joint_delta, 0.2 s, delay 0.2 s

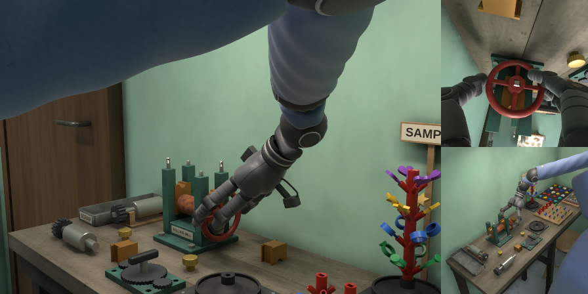R joints 117 47 -122 110 -33 37 -30, 720 -87 896, -13 67 -73, -96 -27 -8, 84, tips 0 -59 177, 15 32 176, -15 64 178. Torso joints 499. Camera 226 -844 1172, 53 83 -15, 84 -54 -1

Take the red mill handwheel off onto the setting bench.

R500500500501500500500481t500529496i500493499m500464497
